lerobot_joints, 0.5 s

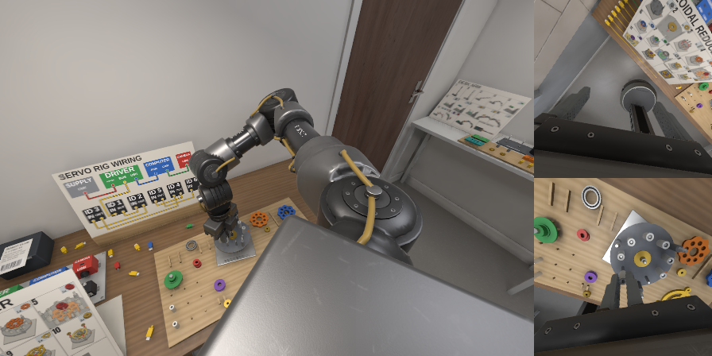R joints 86 53 -112 118 -69 -14 -31, 411 -348 134, 0 0 -100, 7 -100 0, 12. L joints 131 40 -122 96 -83 30 139, 521 359 445, 0 0 -100, 0 -100 0, 110. Torso joints 851. Base. Head -60 42. Camera 92 -73 754, 37 -64 -67, -87 -50 0
{"right_j1.pos": 86.1, "right_j2.pos": 52.8, "right_j3.pos": -112.1, "right_j4.pos": 118.1, "right_j5.pos": -68.5, "right_j6.pos": -13.7, "right_j7.pos": -30.7, "right_grip.pos": 11, "left_j1.pos": 131.5, "left_j2.pos": 39.9, "left_j3.pos": -122.3, "left_j4.pos": 96.4, "left_j5.pos": -83.5, "left_j6.pos": 30.1, "left_j7.pos": 139.3, "left_grip.pos": 100, "t1.pos": 851.4, "forward.pos": 0.0, "left.pos": 0.0, "turn_left.pos": 0.0, "pan.pos": -60.0, "tilt.pos": 41.9}

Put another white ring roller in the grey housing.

{"right_j1.pos": 84.6, "right_j2.pos": 52.3, "right_j3.pos": -112.2, "right_j4.pos": 116.7, "right_j5.pos": -67.3, "right_j6.pos": -14.7, "right_j7.pos": -31.7, "right_grip.pos": 7, "left_j1.pos": 131.4, "left_j2.pos": 39.9, "left_j3.pos": -122.3, "left_j4.pos": 96.3, "left_j5.pos": -83.5, "left_j6.pos": 30.1, "left_j7.pos": 139.2, "left_grip.pos": 100, "t1.pos": 851.3, "forward.pos": 0.0, "left.pos": 0.0, "turn_left.pos": 0.0, "pan.pos": -59.9, "tilt.pos": 41.9}
